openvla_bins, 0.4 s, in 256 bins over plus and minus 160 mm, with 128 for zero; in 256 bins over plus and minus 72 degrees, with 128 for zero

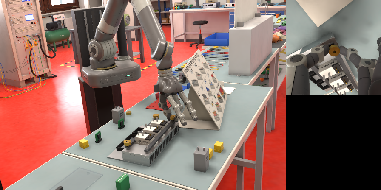R 125 90 1293, 18 96 20, 54 8 -84, 20, tips 0 -21 175, 30 106 171, 0 22 178, -30 108 170. Base. Camera 606, -8 -94 -34

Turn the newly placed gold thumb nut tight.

128 129 128 126 102 119 44 128 118 131 128 134 125 128 145 133 128 132 125 128 128 128
